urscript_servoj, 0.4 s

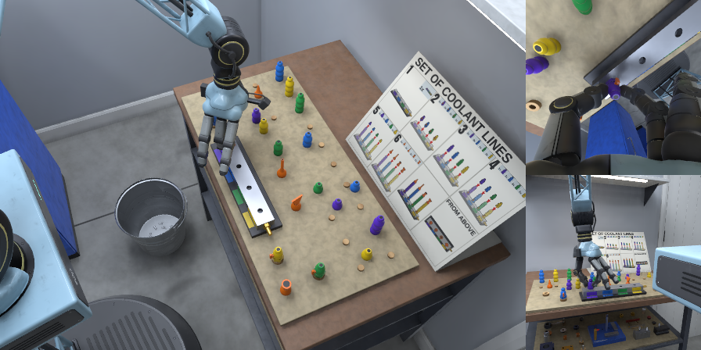R joints -52 51 -42 111 44 44 125, 604 190 80, -11 -8 -99, -77 -63 13, 15, tips 0 -19 174, 30 108 170, 0 18 177, -30 95 176. Torso joints 581. Base. Camera 297 -450 957, 30 47 -83, 84 -54 0
servoj([-0.9099, 0.8840, -0.7259, 1.9431, 0.7676, 0.7700, 2.1754])
rq_move(231)
set_thumb([0.000, -0.019, 0.174])
set_index([0.030, 0.108, 0.170])
set_middle([0.000, 0.018, 0.177])
set_ring([-0.030, 0.095, 0.176])
set_torso([0.581])
set_base([0.000, 0.000, 0.0000])

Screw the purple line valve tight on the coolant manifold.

servoj([-0.9104, 0.8808, -0.7300, 1.9410, 0.7633, 0.7755, 2.1778])
rq_move(229)
set_thumb([0.000, -0.020, 0.174])
set_index([0.030, 0.107, 0.171])
set_middle([0.000, 0.019, 0.176])
set_base([0.000, 0.000, -0.0004])
